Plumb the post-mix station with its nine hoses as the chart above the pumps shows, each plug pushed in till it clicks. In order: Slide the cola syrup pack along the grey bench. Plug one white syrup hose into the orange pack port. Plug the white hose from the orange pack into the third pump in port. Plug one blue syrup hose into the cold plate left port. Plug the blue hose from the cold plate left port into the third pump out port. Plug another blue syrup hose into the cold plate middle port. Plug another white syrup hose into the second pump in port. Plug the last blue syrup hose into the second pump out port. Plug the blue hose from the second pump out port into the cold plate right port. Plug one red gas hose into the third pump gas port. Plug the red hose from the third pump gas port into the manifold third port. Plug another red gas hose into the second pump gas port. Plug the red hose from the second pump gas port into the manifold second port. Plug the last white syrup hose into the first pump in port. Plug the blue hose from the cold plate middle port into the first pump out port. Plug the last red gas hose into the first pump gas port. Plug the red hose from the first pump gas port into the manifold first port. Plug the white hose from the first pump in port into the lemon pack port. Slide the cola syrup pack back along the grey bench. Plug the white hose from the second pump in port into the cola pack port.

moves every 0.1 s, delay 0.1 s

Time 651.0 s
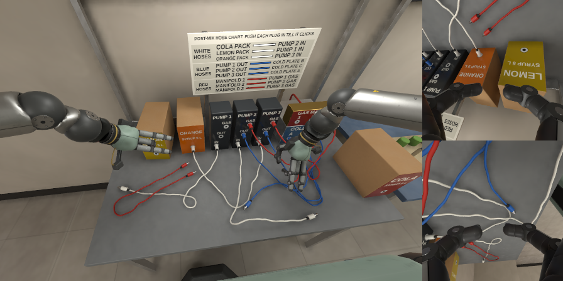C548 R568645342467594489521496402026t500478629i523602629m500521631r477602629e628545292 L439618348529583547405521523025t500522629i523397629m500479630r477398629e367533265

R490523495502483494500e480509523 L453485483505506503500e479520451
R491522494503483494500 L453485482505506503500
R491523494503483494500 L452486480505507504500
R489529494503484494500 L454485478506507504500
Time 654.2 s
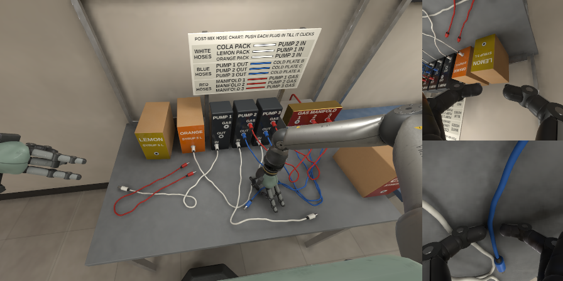C548 R556685336490598485563495423016t500483628i523602630m500516631r477598633e606563313 L390602325531574559411500546025t500522629i523397629m500479630r477398629e356560210

Rt500504501m500495500
Rt500503501m500495500
R502502498m500495500
Rt500503501m500495500
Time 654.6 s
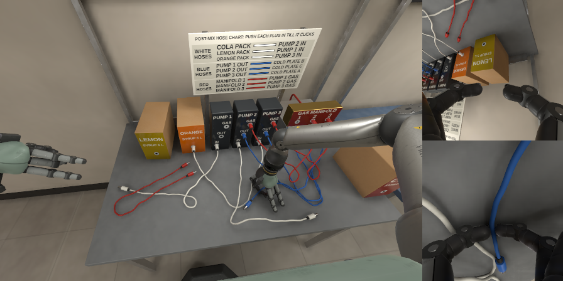C548 R556685336490598485563495422005t500488628i523602630m500511631r477598633e606563313 L390602325531574559411500546025t500522629i523397629m500479630r477398629e357560210

Rm500494500
Rt500504500
Rt500500499m500497499r500504496
Rt500502498i500499501m500494496r500502498
Rt500503498i500495504m500493496r500499501
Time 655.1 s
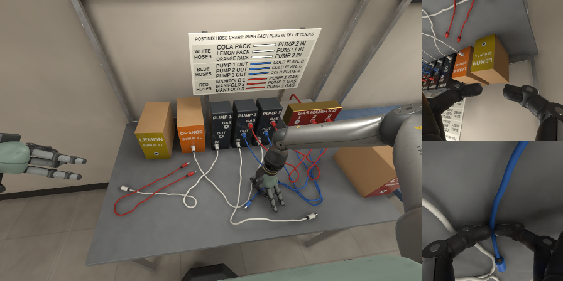C548 R556685336490598485563495423002t500489629i523602630m500509631r477598633e606563313 L390602325531574559411500546025t500522629i523397629m500479630r477398629e356560210

Ri500493506r500497503
Ri500493506r500496503
Ri500494505r500496503
Rr500497502
Ri500494504r500497502
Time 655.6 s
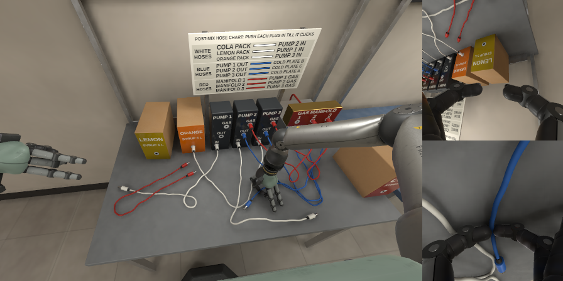C548 R556685336490598485563495423001t500489628i523597634m500508630r477593637e606563313 L390602325531574559411500546025t500522629i523397629m500479630r477398629e357559210

Rt500505498i500496503m500491495
R501499499t500511494i500497502m500482488
R501496499t500517488m500473478r500498501
R500493499t500520485i500496503m500470473r500497502
R500491499i500497502m500471474r500496503
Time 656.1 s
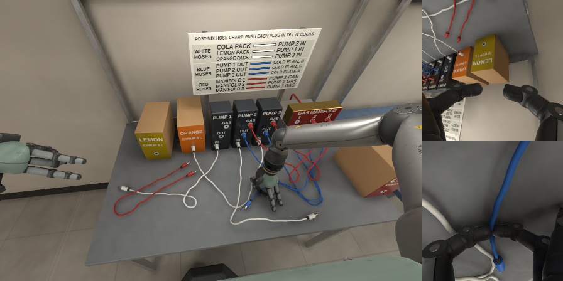C548 R556684336491598485563494423000t500490628i523593637m500506630r477590639e606563313 L390602325531574559411500546025t500522629i523397629m500479630r477398629e356559210

Rr500495503
R501497499t500517488i500499500m500474479r500496502
Rt500513491i500499501m500478484
Rt500510494i500499500m500483489r500496502
